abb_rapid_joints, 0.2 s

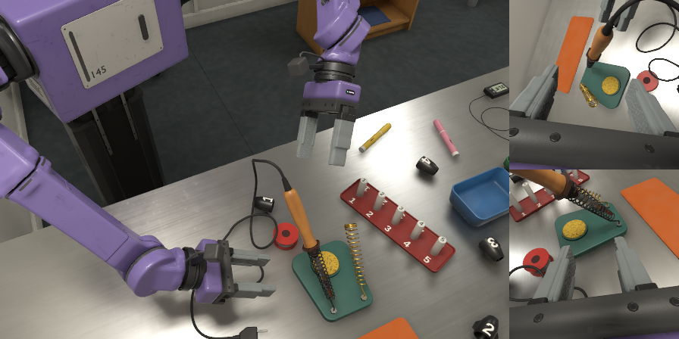R joints 120 17 17 92 -97 37 -161, 634 -79 110, 51 73 -45, 82 -58 0, 47. L joints 134 42 45 102 -30 -32 108, 592 95 260, 41 -62 -67, -81 9 -58, 80. Torso joints 776. Base. Camera 864 -315 822, -45 43 -78, 69 72 -1
T_ROB_R: MoveAbsJ [120.3,16.8,17.4,92.1,-96.6,37.2,-160.6], vmax, fine, tool0;
T_ROB_R: g_MoveTo 47.3;
T_ROB_L: MoveAbsJ [133.6,41.8,44.7,101.7,-30.5,-32.3,107.7], vmax, fine, tool0;
T_ROB_L: g_MoveTo 79.5;
Set_torso [775.6];
Set_base [0.0,0.0,0.0];

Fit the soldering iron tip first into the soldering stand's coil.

Stop;
